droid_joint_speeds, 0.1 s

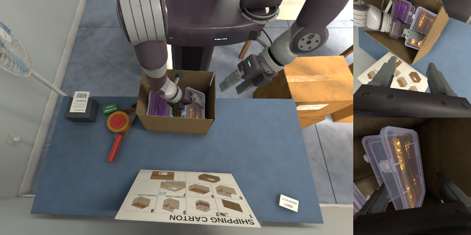R joints -14 37 68 85 -60 -39 73, 286 -8 129, 3 57 -82, 3 82 57, 94. L joints 7 -8 51 120 65 33 -56, 308 108 344, 10 -48 -87, -17 85 -49, 65. Torso joints 911. Base. Camera 589 -53 825, -34 -3 -94, -3 100 -2

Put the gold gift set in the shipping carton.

[0.03, 0.29, -0.01, -0.25, 0.02, -0.02, -0.06, 0.00, 0.00, -0.01, 0.00, 0.00, 0.00, 0.00, 0.00, 0.31, 0.000, 0.000, 0.000, 0.00]
